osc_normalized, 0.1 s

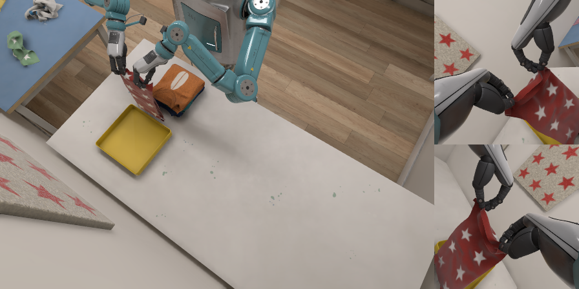R 519 -67 333, 32 12 -94, 82 46 34, 0, tips 17 43 122, 22 56 125, 4 54 124. L 518 45 346, 33 -9 -94, -88 34 -34, 0, tips 17 -43 123, 21 -56 125, 5 -54 124. Base. Camera 793 607 1196, -26 -24 -94, -58 81 -5

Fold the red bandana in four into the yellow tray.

[-0.003, 0.000, -0.022, 0.000, 0.000, 0.000, 1.00, 0.000, 0.000, 0.000, 0.000, 0.000, 0.000, 0.000, 0.000, 0.000, -0.002, 0.003, -0.023, 0.000, 0.000, 0.000, 1.00, 0.000, 0.000, 0.000, 0.000, 0.000, 0.000, 0.000, 0.000, 0.000, 0.000, 0.000, 0.000]
